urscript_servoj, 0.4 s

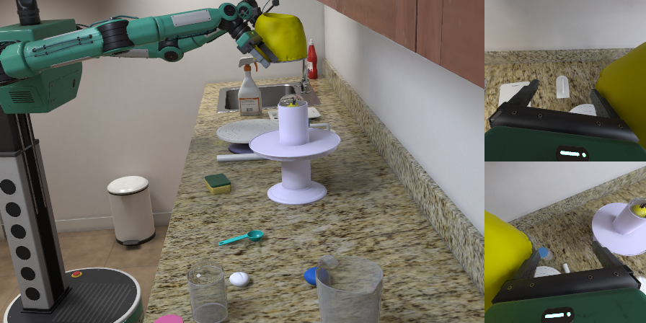R joints 100 -1 -99 36 -110 63 49, 924 -37 359, 68 -10 -73, -11 -99 4, 106. L joints 80 16 -36 45 -146 72 9, 944 284 356, 69 0 -73, -5 -100 -4, 106. Torso joints 778. Base. Camera 1189 -1895 687, -19 92 -34, 98 18 -8
servoj([1.7505, -0.0242, -1.7319, 0.6219, -1.9146, 1.1033, 0.8545]) # right
rq_move(8) # right
servoj([1.3948, 0.2780, -0.6368, 0.7807, -2.5494, 1.2543, 0.1584]) # left
rq_move(8) # left
set_torso([0.778])
set_base([0.000, 0.000, 0.0000])

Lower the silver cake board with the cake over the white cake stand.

servoj([1.7556, -0.0160, -1.7143, 0.6556, -1.9038, 1.0810, 0.8722]) # right
rq_move(0) # right
servoj([1.3897, 0.2747, -0.6189, 0.8047, -2.5200, 1.2537, 0.1618]) # left
rq_move(0) # left
set_base([0.014, -0.010, -0.0424])
